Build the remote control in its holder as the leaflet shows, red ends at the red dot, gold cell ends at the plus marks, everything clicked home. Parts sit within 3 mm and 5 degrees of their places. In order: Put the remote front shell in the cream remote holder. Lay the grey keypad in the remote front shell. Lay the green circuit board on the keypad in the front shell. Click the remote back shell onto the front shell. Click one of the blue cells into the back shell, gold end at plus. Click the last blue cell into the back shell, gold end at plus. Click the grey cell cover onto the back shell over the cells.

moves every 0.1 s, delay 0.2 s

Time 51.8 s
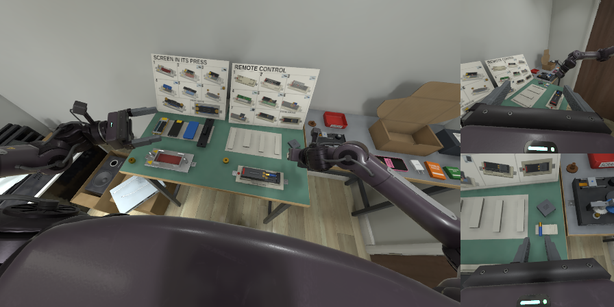C557 R575644339508582557599500486030e623583242 L447586331594507533533503406110e378524250

R503508506
hold
R500500498
hold
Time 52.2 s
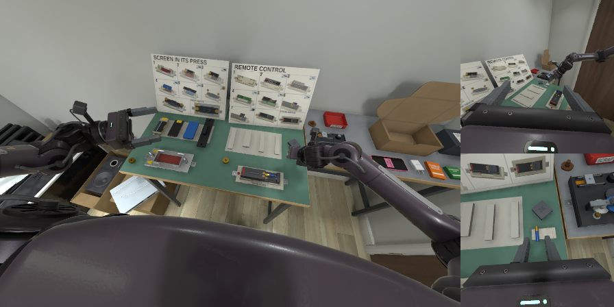C557 R577648343510582556598500482030e621585244 L447586330594507533533503406110e377524250

R500500499500500500494
R501505502
R502510506
R502515509
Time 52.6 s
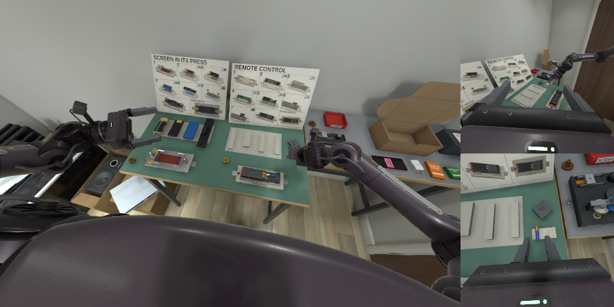C557 R577648343510582556598500482030e621585244 L447586331594507533533503406110e378524250

R502518511
R502517510501499500500
R502513509
R502510506
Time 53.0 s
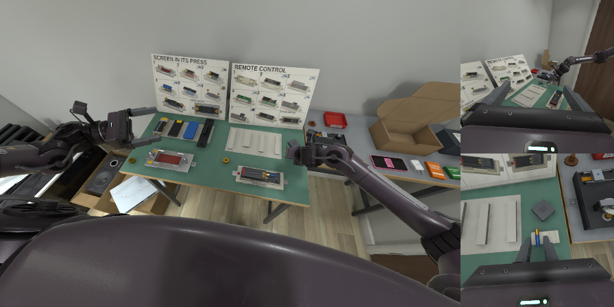C557 R577655347510582556598500482024e619587246 L447586331594507533533503406110e377524250

R501508505500500500500
R501504503
hold
hold
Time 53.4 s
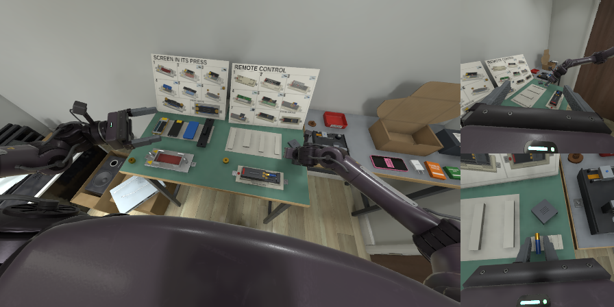C557 R578660351510582556599500483024e617589248 L447586330594507533533503406110e378524250

R501499498500500500484
hold
hold
hold
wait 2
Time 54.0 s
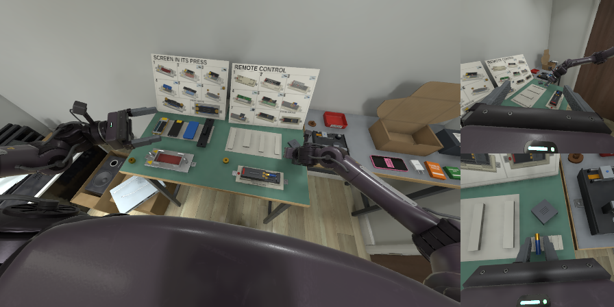C557 R578660351510582556599500483018e617589248 L447586330594507533533503406110e378524250

hold
R500500499500500500497
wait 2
R501489499
R500478498500499500500
R495472494501495500500
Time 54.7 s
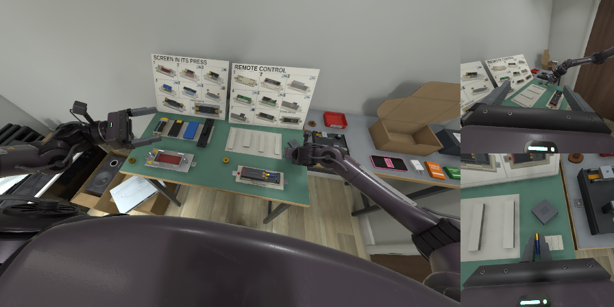C557 R578660350510582556599500483009e617589248 L447586330594507533533503406110e378524250

R489474488500490500500
R486482486500482500500
R485492485500476500500
R483497483500474500500
